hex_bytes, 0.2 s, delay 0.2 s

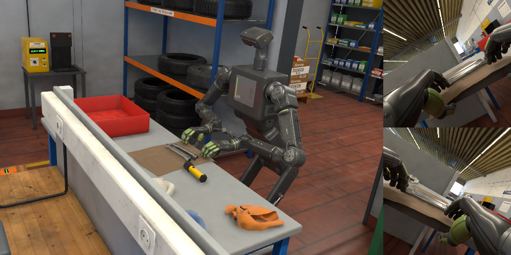R 52 817 1882, -47 73 -50, -63 -67 -39, 45, tips 15 15 125, 21 75 126, 4 75 125, -13 75 122, -27 77 109. L 139 817 1751, -65 73 -19, 63 67 40, 44, tips 15 -18 124, 21 -75 125, 4 -79 125, -13 -75 121, -27 -78 109. Base. Camera 1670, 3 36 93, 100 -8 0

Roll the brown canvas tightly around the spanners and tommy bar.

80D8297EE800800800A8E8008248008007EC8008007EE8008007F18008008008008087DA7F1800800800A808007ED80180081E80080082780080081680080080D800800800800
